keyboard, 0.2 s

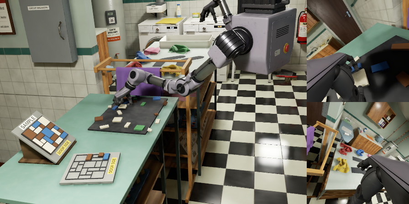R 346 381 2243, 0 100 0, -72 0 70, 96, tips 15 -12 123, 26 105 124, 5 106 125, -16 106 122, -40 102 103. L -233 762 1763, 0 100 0, 99 0 -13, 26, tips 15 -17 109, 23 -72 110, 5 -43 68, -11 -41 61, -27 -39 55. Base. Camera 783, -3 39 92, 100 7 0

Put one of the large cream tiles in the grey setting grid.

L> a8 r15 s30 q1 x15 thumb 1 -2 0 index 0 3 0 middle 0 -1 -2 ring 0 -1 -2 little 0 -1 -2
